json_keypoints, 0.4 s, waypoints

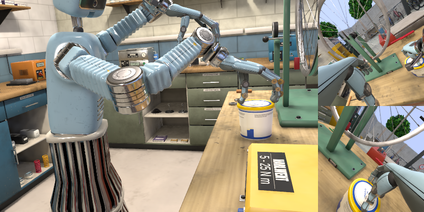R 630 -266 122, 2 0 -100, 99 -17 2, 77, tips 16 43 128, 25 137 128, 6 136 128, -11 137 123, -28 141 107. L 492 -48 300, 0 0 -100, -100 0 0, 108, tips 16 -23 126, 25 -155 127, 6 -155 127, -11 -156 122, -28 -156 103. Camera 321 -1152 331, 1 97 -23, 100 -3 -9
{"right": {"points": [627.5, -266.4, 241.5, 582.2, -257.8, 120.5, 678.0, -274.3, 122.6], "thumb": [16.4, 42.6, 127.5], "index": [24.7, 136.6, 128.0], "middle": [6.5, 136.2, 127.7], "ring": [-11.4, 137.0, 122.6], "little": [-27.8, 140.6, 106.7]}, "left": {"points": [492.3, -48.0, 420.0, 428.2, -47.9, 300.0, 556.2, -47.8, 300.0], "thumb": [16.1, -22.9, 126.3], "index": [24.9, -155.2, 127.3], "middle": [6.5, -155.2, 127.3], "ring": [-11.4, -155.9, 122.4], "little": [-28.0, -155.7, 103.1]}}

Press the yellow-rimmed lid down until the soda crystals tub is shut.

{"right": {"points": [616.4, -275.6, 288.7, 556.8, -264.5, 167.4, 681.4, -286.1, 170.1], "thumb": [16.4, 27.3, 125.5], "index": [24.4, 150.2, 126.9], "middle": [6.5, 149.7, 127.5], "ring": [-11.4, 150.5, 122.7], "little": [-27.1, 152.1, 106.2]}, "left": {"points": [492.5, -47.9, 419.2, 428.5, -47.8, 299.2, 556.5, -47.8, 299.2]}}
